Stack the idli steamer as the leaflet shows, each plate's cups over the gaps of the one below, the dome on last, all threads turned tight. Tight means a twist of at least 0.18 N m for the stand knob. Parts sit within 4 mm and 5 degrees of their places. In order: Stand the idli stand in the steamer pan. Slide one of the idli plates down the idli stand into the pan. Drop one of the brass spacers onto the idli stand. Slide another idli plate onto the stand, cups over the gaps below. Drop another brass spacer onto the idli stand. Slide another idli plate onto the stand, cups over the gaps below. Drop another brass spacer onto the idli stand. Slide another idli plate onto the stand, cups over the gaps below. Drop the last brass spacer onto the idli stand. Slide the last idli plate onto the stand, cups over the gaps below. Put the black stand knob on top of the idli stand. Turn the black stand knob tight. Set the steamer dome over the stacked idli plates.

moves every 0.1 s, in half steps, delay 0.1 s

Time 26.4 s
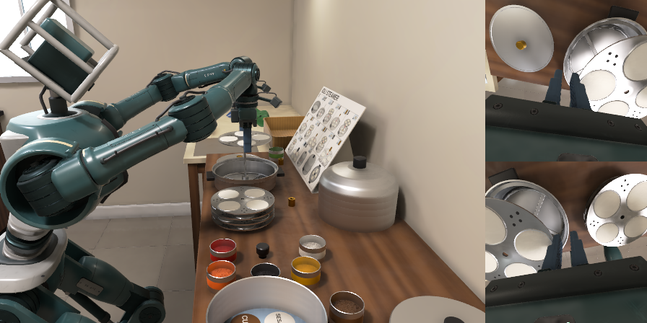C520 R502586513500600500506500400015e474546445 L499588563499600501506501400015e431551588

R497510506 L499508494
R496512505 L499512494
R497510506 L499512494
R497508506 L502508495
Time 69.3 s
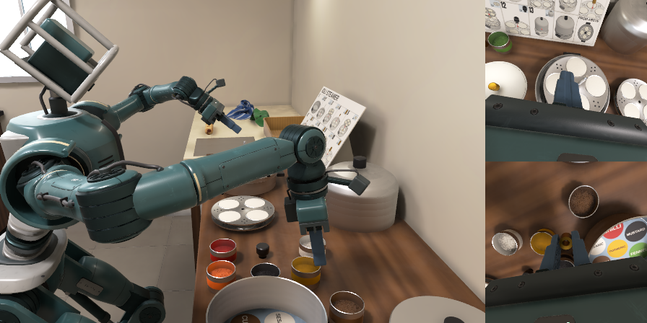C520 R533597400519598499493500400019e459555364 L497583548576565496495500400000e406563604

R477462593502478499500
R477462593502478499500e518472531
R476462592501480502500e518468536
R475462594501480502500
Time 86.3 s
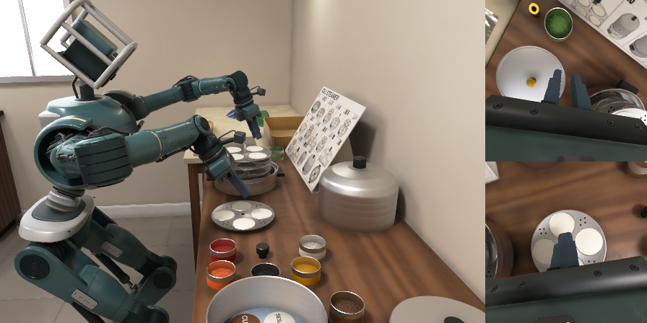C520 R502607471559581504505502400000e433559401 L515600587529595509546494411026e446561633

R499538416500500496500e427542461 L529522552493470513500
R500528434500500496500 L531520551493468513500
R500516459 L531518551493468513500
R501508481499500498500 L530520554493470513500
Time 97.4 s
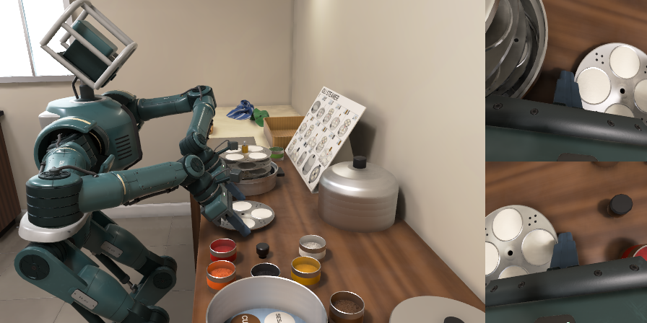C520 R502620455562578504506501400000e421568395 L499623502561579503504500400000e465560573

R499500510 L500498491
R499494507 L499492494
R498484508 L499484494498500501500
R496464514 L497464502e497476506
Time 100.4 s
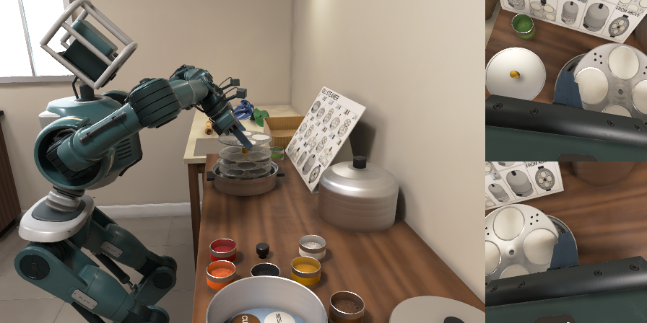C520 R504584515561579507511501401000e457536438 L500587561560580507511501401000e446548629

R498502505 L500502491
R498506505 L498506492
R498510505 L498508492
R498512505 L499512494
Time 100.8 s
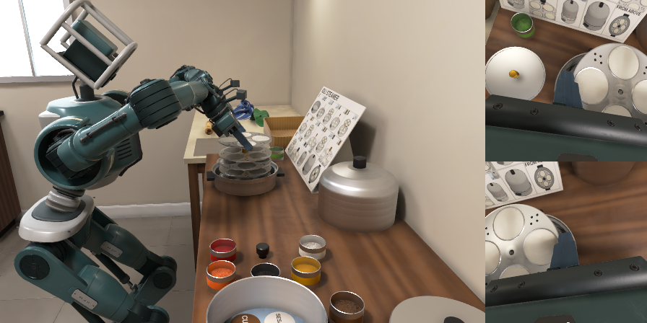C520 R504586515561579507511501401000e457537438 L500588561560580508511501401000e446549629

R498514505 L501514493
R498514505 L499516494
R498510505 L499512494
R498508505 L499508494
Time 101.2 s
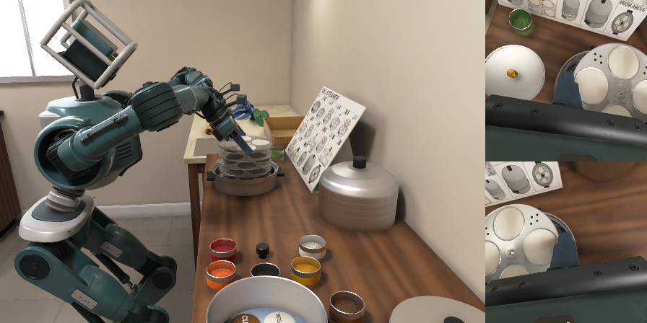C520 R504589515561579507511501401000e458538437 L500591561560580507511501401000e447550629

Le499494498
hold
hold
hold
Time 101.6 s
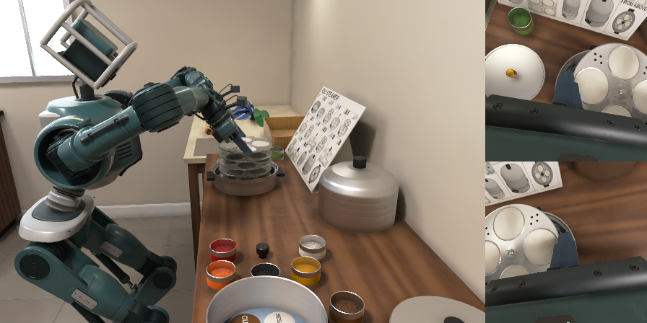C520 R504589515561579508511501401000e458539437 L500592561560580508511501401000e447550629

R498500505 L500500491
R498502505 L501500493
R498502501 L498500497
R499500498 L497498499
R502498495 L497498504
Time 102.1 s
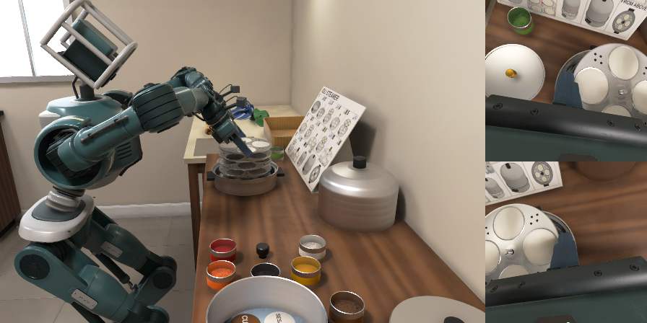C520 R504590515561579508512501401000e458539437 L500592561560580507511501401000e446550629

R502498492 L498500505
hold
L501500502
hold
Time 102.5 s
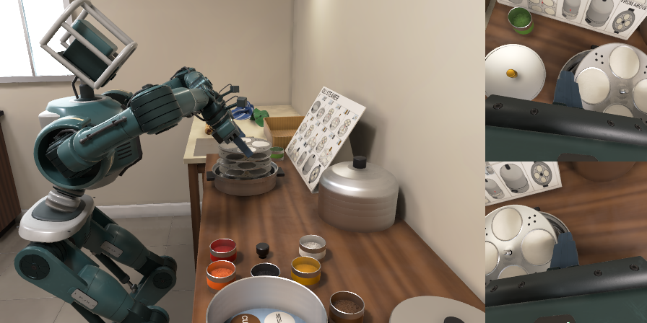C520 R505590514561579509512502401000e458539436 L500592562560580506510500401000e446550630

hold
R501492497 L499492503
R501482493 L498482505
R499474482499496503500 L500472512501502497500
R500476468499490507500 L503468517500504496500
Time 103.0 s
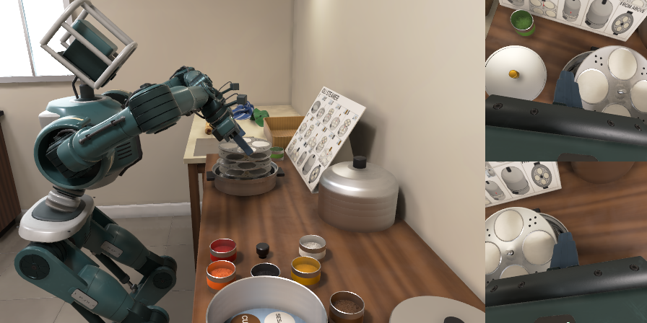C520 R505586512560579509513501401000e456539434 L500589563561579506510500400000e444549631

R505490447498482513500 L505472529501510493500
R505510426495474516510 L508480543500516488500
R503524416496470521500e461540426 L511488551498520485500
R502530409494466522518e458538434 L511494556500524484500
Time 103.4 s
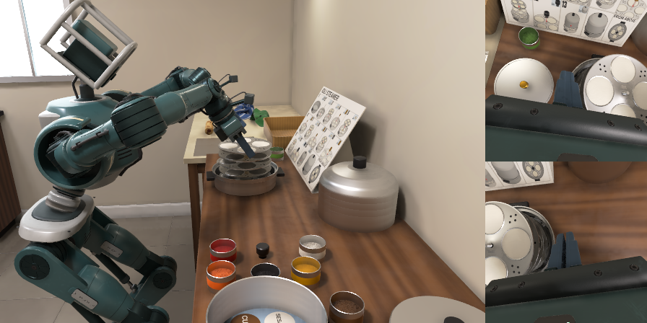C520 R506587497549586517530502405010e449545419 L501584572567574499499499400000e436553641

R503530407494464522500 L511496556500524484500
R503530407494466522513 L510496550498520485500
R504530406489466522500 L507496537499514487500
R505530403487466521512 L505498525500510491500
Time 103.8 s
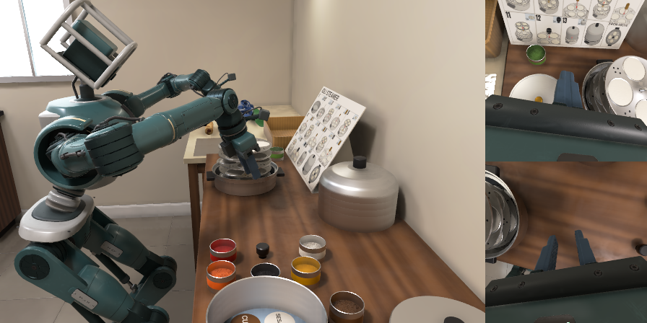C520 R507594476529593522554503416032e442553409 L503583582574566488484500401000e422560651

R505530403485466518500 L502500512
R505530403483466514500
R506528400480466513500e491508491
R505528403480466513500e496500497
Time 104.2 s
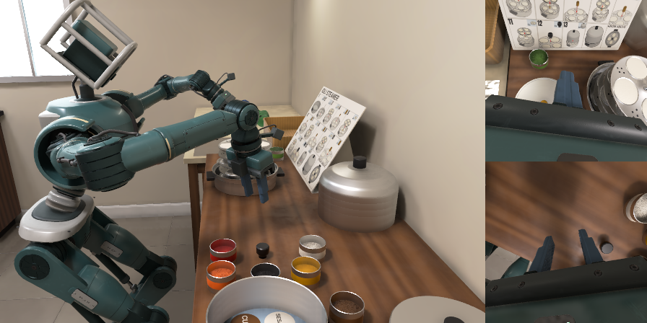C520 R508600454513598515573501432042e439557406 L503583584575565486481500402000e420561652

R505526408482466513500
R506524412482468513500
R504518434487478510500
R503512457491486505500
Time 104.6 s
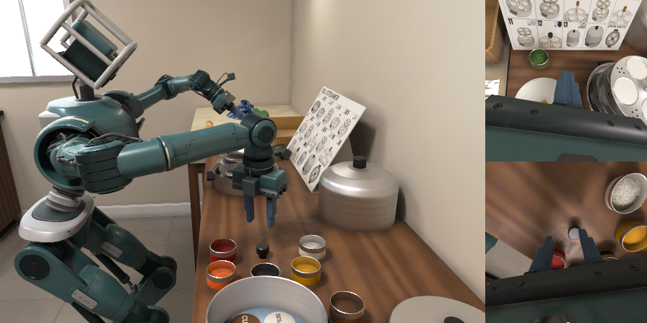C520 R510606436502600505586500450042e439558406 L504583584575565486481500402000e420561652

R502506478494492501500
hold
hold
R501510502
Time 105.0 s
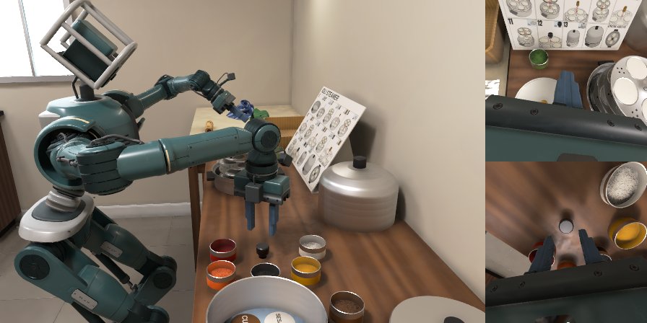C520 R510606433501600502588500453042e439558406 L504583584575565486481500402000e420561652

R501524502
R501540502
R504548503
R503546501
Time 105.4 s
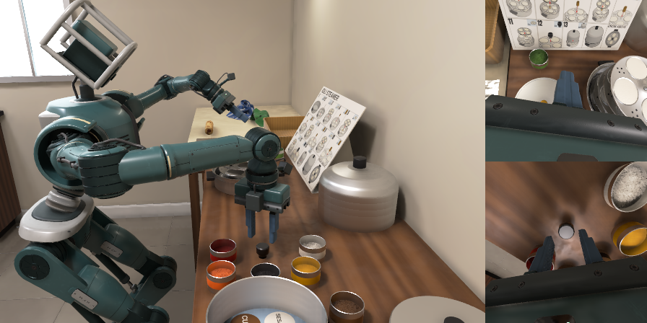C520 R510614434501600502588500453042e440561405 L503583584575565486481500402000e420561652

R501536502500502500500
R501524502
R500514500
hold
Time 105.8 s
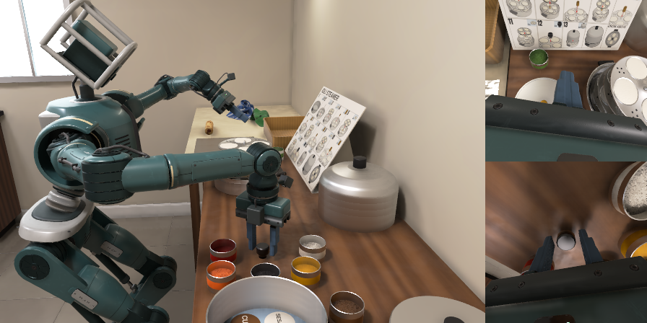C520 R511620434501600502588500452042e440563405 L504583584575565486481500402000e420561652

hold
hold
R500500500500498500476
hold
hold
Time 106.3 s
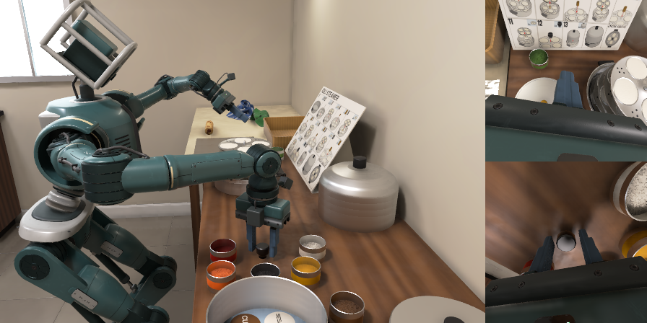C520 R511620434501600502588500453036e440563405 L504583584575565486481500402000e420561652

hold
hold
R500498500
R500486500
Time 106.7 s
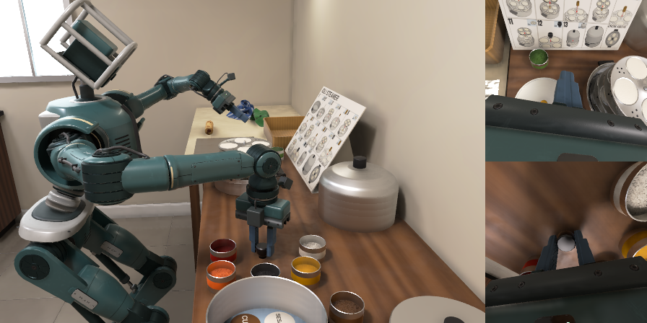C520 R511620434501600502588500453028e440563405 L504583584575565486481500402000e420561652

R501468502500498500500
R500450516500486500500
R496438534500474500500
R493438557498456501500e514470517
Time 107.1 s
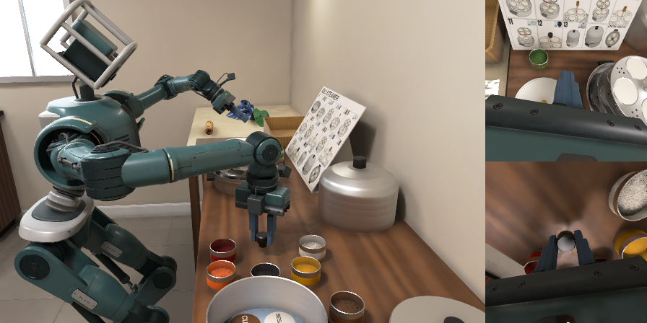C520 R510610437502600502592499462028e441560406 L504583584575565486481500402000e420561652

R491446574498440501500e520468523
R491452586501432502500
R492454587501430502500
R490454588500430500500
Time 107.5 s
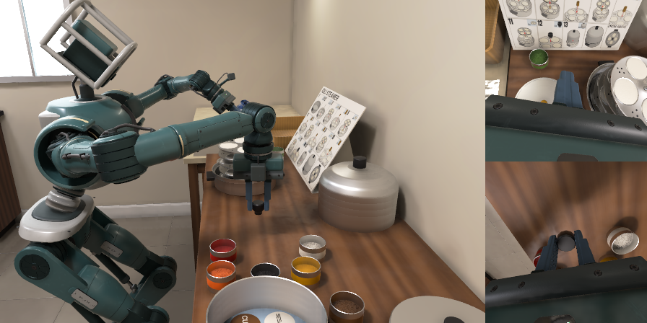C520 R508599455500600501599499511028e446554412 L504583584575565486482500402000e420561652

R491452590502430499500
R491454590501430502500
R493454589501430502500
R493454589500430500500e530472554
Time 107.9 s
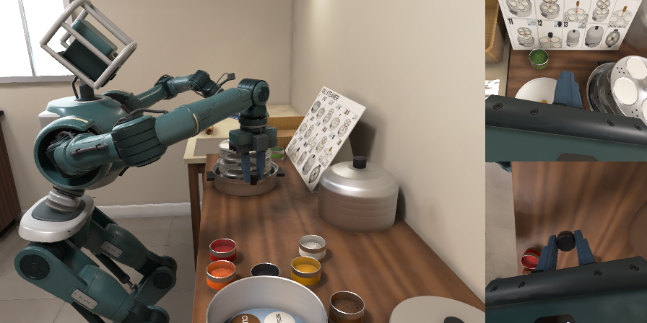C520 R506589475500600502579499561028e454549422 L504583584575565486482500402000e420561652

R490454588500430500500e527470556
R490454588500430500500e527474560
R491456590503430501500e527480565
R494462591503430501500e526482570
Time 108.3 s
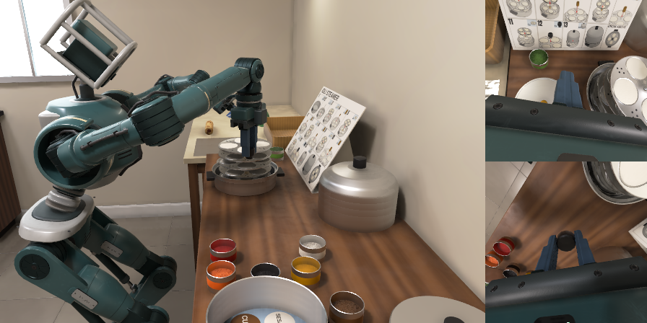C520 R503580492500600501542499591028e458544433 L504583584575565486482500402000e420561652

R494470591500430500500
R494486595500430500500
R498504598500430500500
R500514598502430499500
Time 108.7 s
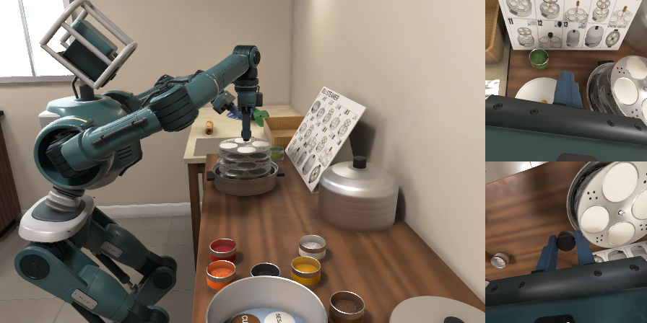C520 R502575516499600501483499599028e465542454 L503583584575565486482500402000e420561652

R502518598502430499500
R502520589502438499500
R501522575500448500500
R500518548500464500500
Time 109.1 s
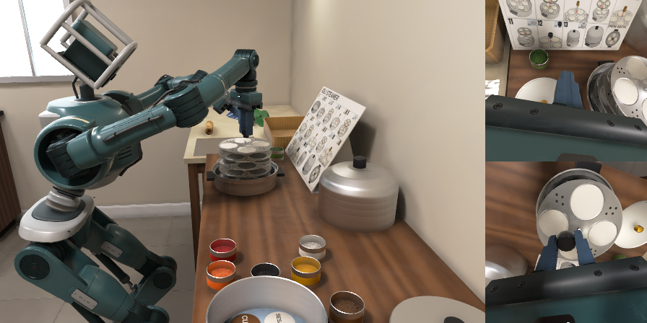C520 R502579535499600501440498580028e468545472 L504583584575565486482500402000e420561652

R499514526502482499500
R499506507502494499500
hold
R500500500
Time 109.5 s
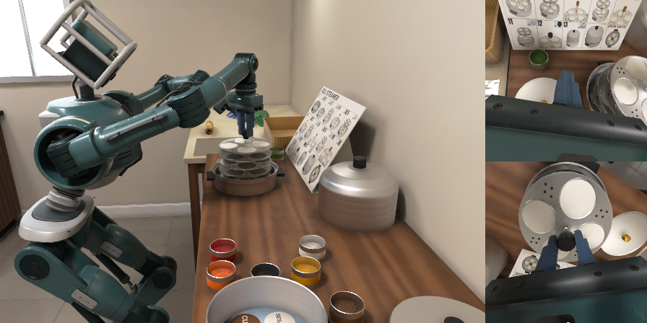C520 R501581539499600502433498575028e468546474 L504583584575565486481500402000e420561652

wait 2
R499500498
R496500497
R496500497
R496500497
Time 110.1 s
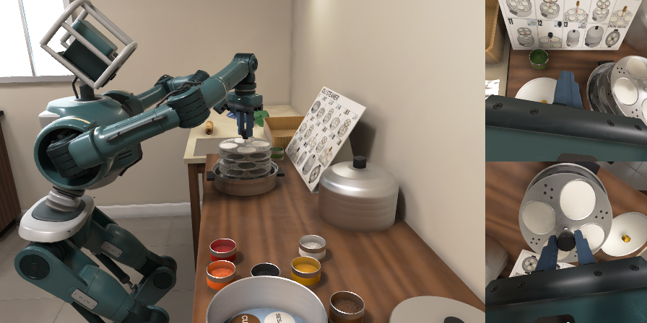C520 R501581538499600502433498575028e468546473 L503583584575565486481500402000e420561652

hold
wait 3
R500502500
R500506500
R500510500
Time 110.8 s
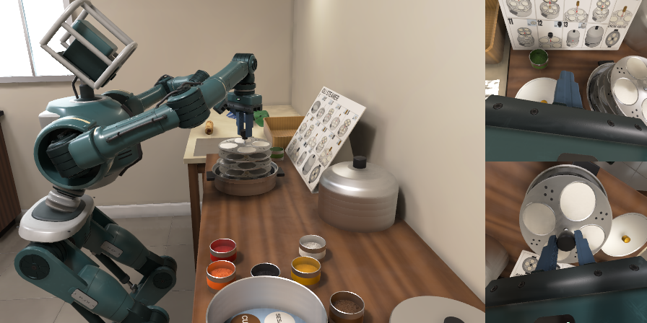C520 R501582538499600502433498575028e468546473 L503583584575565486481500402000e420561652

R500514500
R500514500
R500512500
R500508500
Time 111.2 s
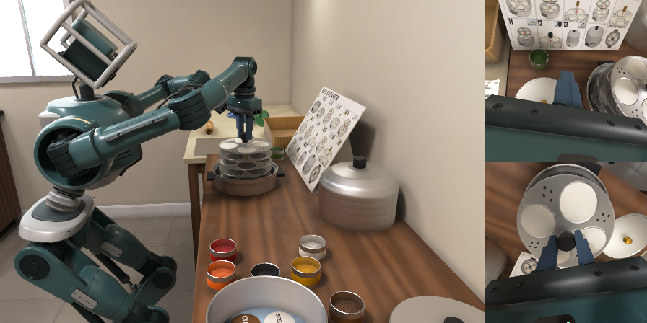C520 R501584538499600502434498575028e469548472 L504583584575565486481500402000e420561652

R500504500
hold
hold
R500504500500546500500e496490497
R500506500500592500500
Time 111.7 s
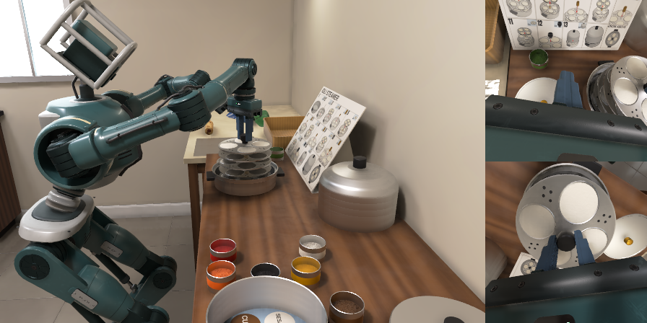C520 R501585538499600502445498583028e468547472 L503583584575565486481500402000e420561652

R500506500500608500500
R502506499497610499500
R502506499497610499500
R502506499497610499500
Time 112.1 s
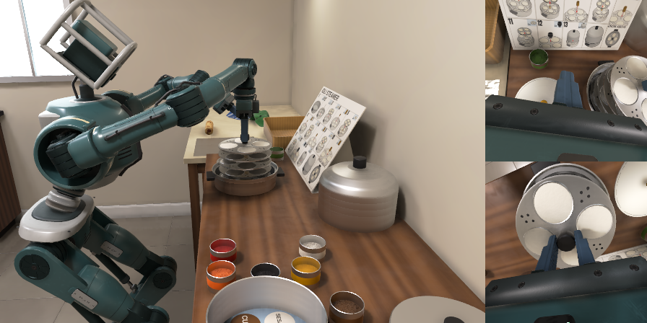C520 R500585538499600502523498597028e467544472 L503583584575565486481500402000e420561652

R502506499497612499500e494484501
R502506499497612499500
R502506499498610501500
R501506497498610501500
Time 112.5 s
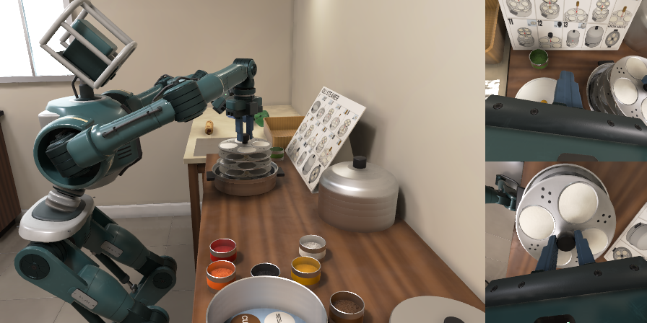C520 R500585539499600502587499548028e466541472 L503583584575565486481500402000e420561652

R501506497498610501500
R501506497498612501500e491482505
R501506497497610502500
R501506497497610502500
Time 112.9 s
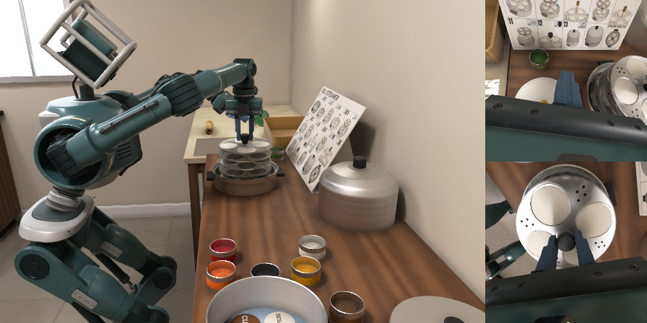C520 R501585539500600502595501468028e464538472 L503583584575565486482500402000e420561652

R501506497498610501500
R501506497498612501500e488480507
R501504497498610501500
R501504497498610501500
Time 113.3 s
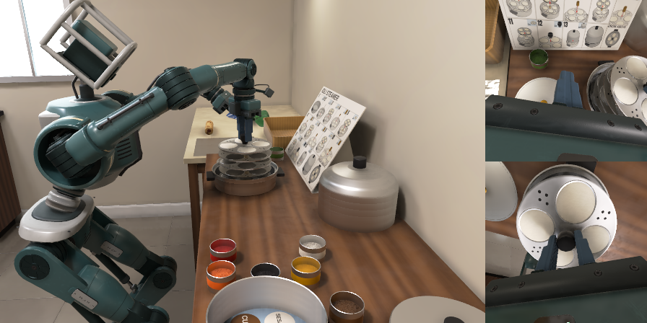C520 R501585539500600502549502413028e463534473 L503583584575565486481500402000e420561652

R501504497499610503500
R501504497499612503500
R501504497498612501500
R501504497498610501500e485478513
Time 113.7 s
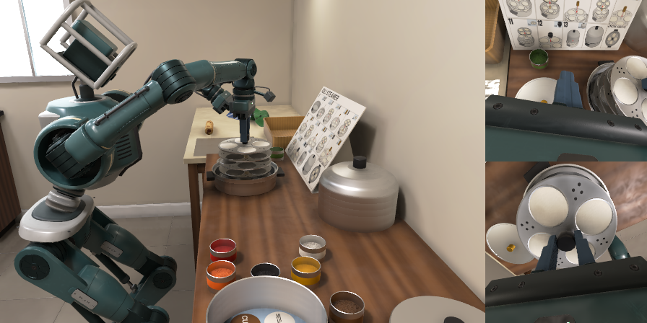C520 R500585539499600502459501409028e460530475 L503583584575565486481500402000e420561652

R501504497498612501500
R501504497498612501500
R501504497498610501500
R501502497498604501500
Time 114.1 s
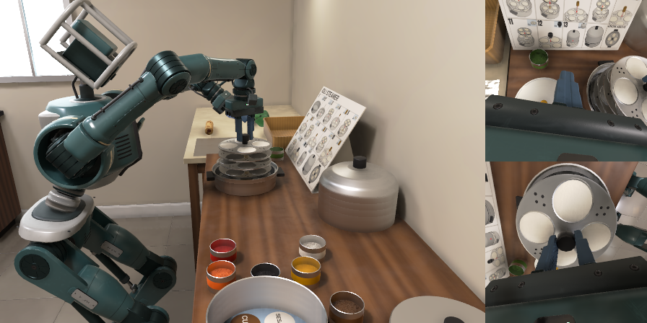C520 R500586539499600502405500470028e456525478 L503583584575565486481500402000e420561652

R503502496500564500500
R503502498500524500500
hold
hold
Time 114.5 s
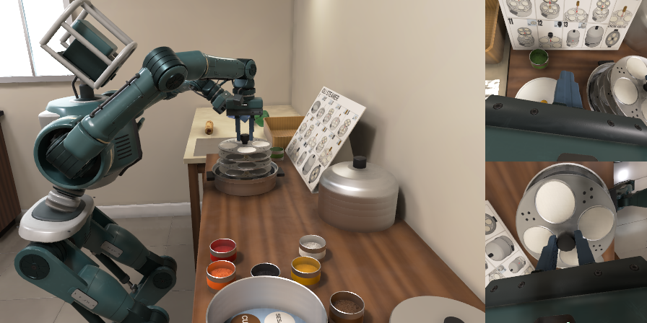C520 R500586539499600502400500498028e455524479 L503583584575565486481500402000e420561652

R503502498500500500511
hold
hold
R500500500
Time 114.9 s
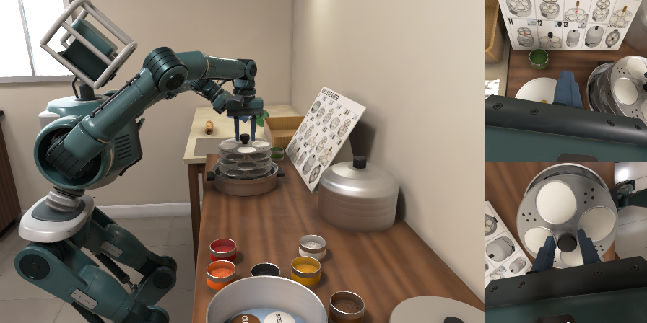C520 R501586538499600502400499498039e455524479 L504583584575565486481500402000e420561652

R498500501500476500500
R500500500500434500500
R500500500500404500500
R500498500500396500500
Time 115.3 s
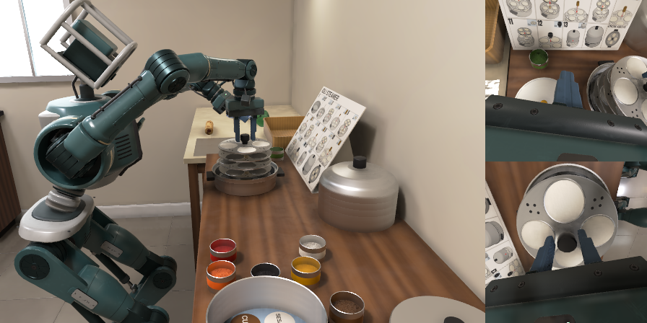C520 R501586538499600502410500456039e457527477 L504583584575565486481500402000e420561652

R500498500500394500500e510514494
R500498500500394500500
R498498501500396500500
R500498500500394500500
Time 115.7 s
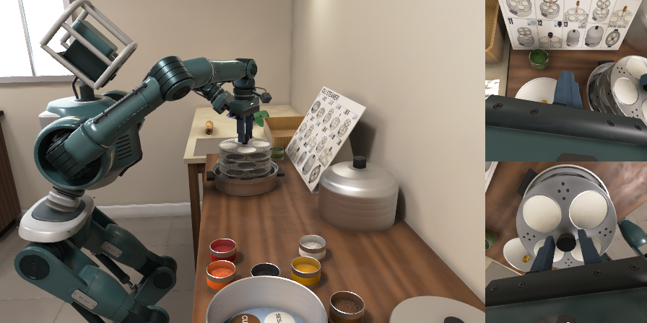C520 R501585538499600502470501405039e460530475 L503583584575565486481500402000e420561652

R500500500500394500500
R500500500500396500500
R498502501500394500500
R500502500500396500500
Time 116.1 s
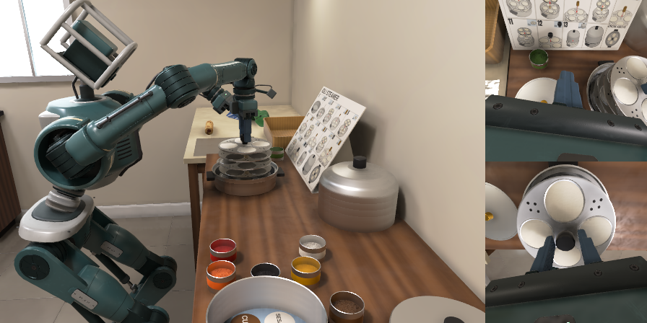C520 R501585538499600502548502412039e463535473 L504583584575565486481500402000e420561652

R500500500501394502500
R500500500501394502500e508512498
R500500500500394500500
R498500501500396500500
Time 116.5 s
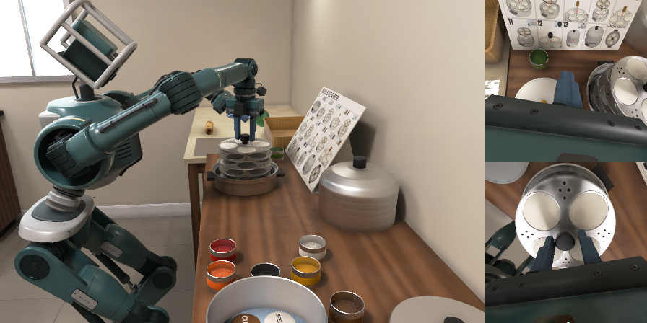C520 R501585538499600502597501475039e465538473 L504583584575565486481500402000e420561652

R500502500500396500500
R500502500500394500500
R500500500501394502500
R498500501501394502500
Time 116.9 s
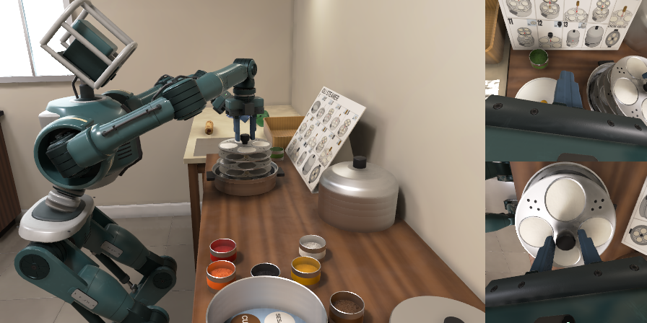C520 R501585538499600501585500552039e466542472 L503583584575565486481500402000e420561652

R500500500502394499500
R500500500502394499500e504508500
R500500500500394500500
R500500500500394500500
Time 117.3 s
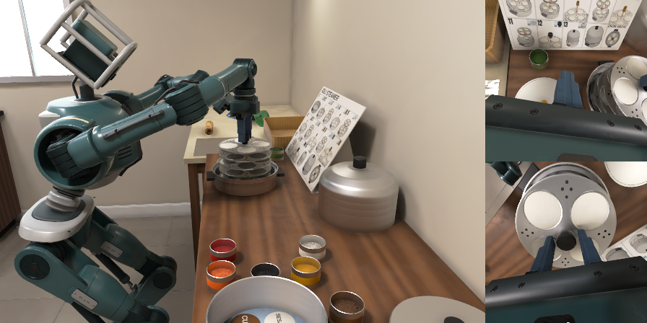C520 R501585538499600502522498598039e467544472 L503583584575565486481500402000e420561652

R499502503500394500500
R500502500500394500500
R500500500500418500500
R500500500500462500500
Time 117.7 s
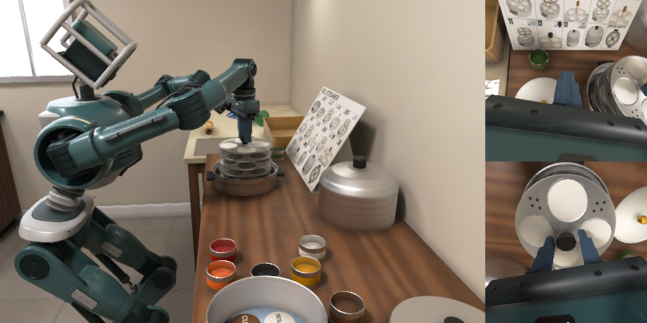C520 R501585538499600502450498587039e469547472 L504583584575565486481500402000e420561652

hold
hold
R500500500500502500479
hold
hold
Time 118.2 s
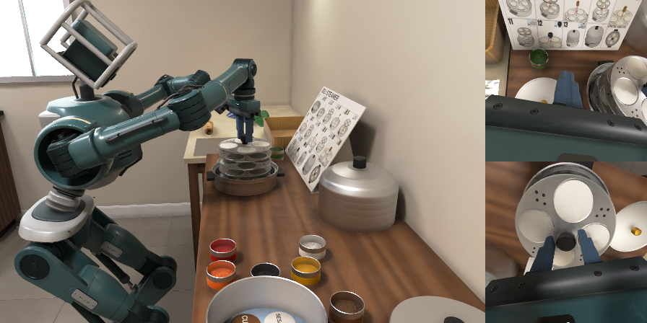C520 R501585538499600502447498585033e469547472 L504583584575565486481500402000e420561652

hold
R500500500500508500500
R500500500500546500500
R500502500498586501500e495486503
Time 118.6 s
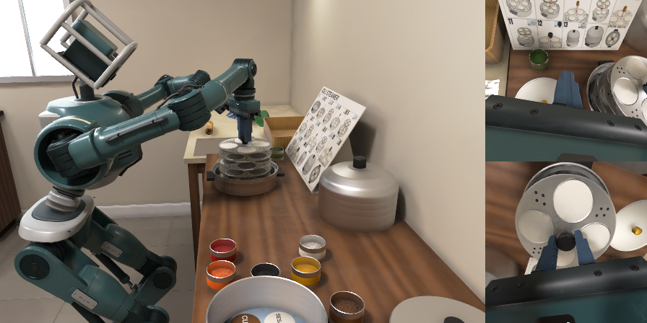C520 R501585538499600502453498588028e468547472 L504583584575565486481500402000e420561652

R500502500498606501500
R500502500500610500500
R500504500498610501500
R500504500498608501500
